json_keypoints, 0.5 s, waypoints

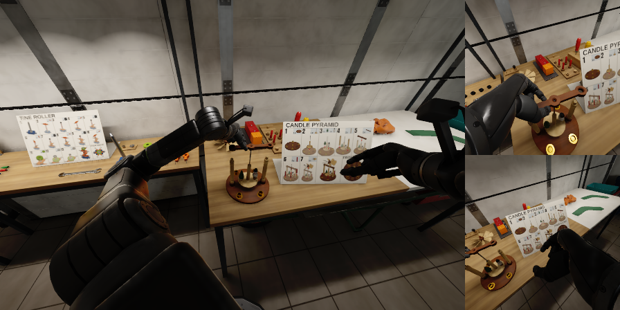R 462 48 334, 0 64 -77, 100 -1 0, 21, tips 15 21 124, 15 72 126, 6 44 75, -10 40 66, -21 39 59. L 442 371 247, 39 -30 -87, -69 -73 -6, 5, tips 16 -31 124, 16 -58 126, 7 -45 63, -10 -43 56, -22 -41 51. Base. Head 44 39. Camera 59 62 603, 55 54 -64, 70 -72 -1
{"right": {"points": [461.2, -29.3, 426.0, 441.0, 47.8, 333.9, 482.4, 47.5, 333.9], "thumb": [15.0, 21.1, 124.2], "index": [15.5, 71.5, 125.7], "middle": [6.3, 43.5, 74.6], "ring": [-9.7, 40.1, 66.5], "little": [-21.4, 39.2, 59.2]}, "left": {"points": [395.4, 407.2, 350.7, 433.8, 361.7, 245.8, 450.9, 379.8, 247.2], "thumb": [16.1, -31.4, 124.4], "index": [15.8, -57.8, 125.6], "middle": [6.7, -44.7, 62.6], "ring": [-9.9, -42.9, 55.9], "little": [-21.6, -41.5, 51.1]}, "base": [0.0, 0.0, 0.000], "head": [0.769, 0.680]}

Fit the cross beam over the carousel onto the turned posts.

{"right": {"points": [461.2, -29.4, 426.0, 440.8, 47.7, 333.9, 482.7, 47.4, 333.9], "thumb": [14.9, 21.2, 124.2], "index": [15.3, 71.7, 125.7], "middle": [6.3, 43.8, 74.4], "ring": [-9.5, 40.3, 66.1], "little": [-21.2, 39.2, 59.1]}, "left": {"points": [394.7, 407.6, 337.2, 434.9, 363.9, 232.5, 448.6, 378.4, 233.6], "thumb": [16.6, -39.6, 122.3], "index": [16.8, -49.4, 123.3], "middle": [6.6, -44.8, 62.6], "ring": [-10.0, -43.1, 55.6], "little": [-21.2, -41.5, 51.2]}, "base": [-0.1, 0.0, 0.000]}
